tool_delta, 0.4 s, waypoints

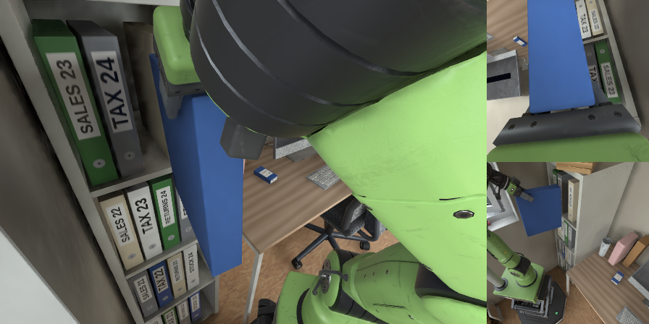R -49 106 280, -29 70 65, -89 5 -46, 59. Camera 726, 4 57 82, 100 -8 0

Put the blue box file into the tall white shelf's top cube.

R474495486483497492490
